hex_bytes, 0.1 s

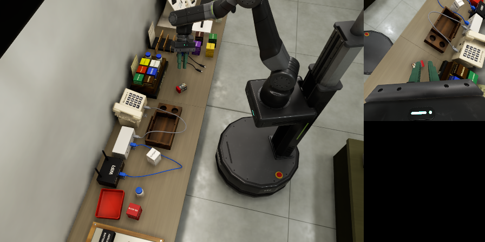R 0 1090 990, -6 80 -59, -90 -30 -32, 18. Base. Camera 1253, 0 85 53, 100 0 0

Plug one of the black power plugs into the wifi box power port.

7D77CA7DC86A7FA7B4D6B800800800
